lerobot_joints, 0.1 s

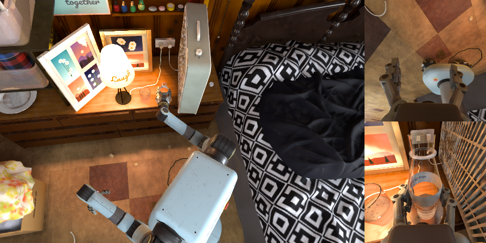R joints 19 18 97 -46 -66 66, 575 -526 645, 52 -80 -31, -84 -55 1, 58. L joints 27 0 92 0 -115 0, 469 241 508, -16 0 -99, 0 -100 0, 104. Torso joints 200. Camera 124 183 1942, 16 -41 -90, -83 -55 10
{"right_j1.pos": 18.5, "right_j2.pos": 17.5, "right_j3.pos": 96.7, "right_j4.pos": -45.6, "right_j5.pos": -65.8, "right_j6.pos": 66.3, "right_grip.pos": 55, "left_j1.pos": 27.0, "left_j2.pos": 0.0, "left_j3.pos": 91.7, "left_j4.pos": 0.0, "left_j5.pos": -115.3, "left_j6.pos": 0.1, "left_grip.pos": 100, "t1.pos": 200.5}

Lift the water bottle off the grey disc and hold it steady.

{"right_j1.pos": 18.6, "right_j2.pos": 17.5, "right_j3.pos": 96.7, "right_j4.pos": -45.9, "right_j5.pos": -65.8, "right_j6.pos": 66.4, "right_grip.pos": 46, "left_j1.pos": 27.0, "left_j2.pos": 0.0, "left_j3.pos": 91.7, "left_j4.pos": 0.0, "left_j5.pos": -115.3, "left_j6.pos": 0.1, "left_grip.pos": 100, "t1.pos": 200.5}
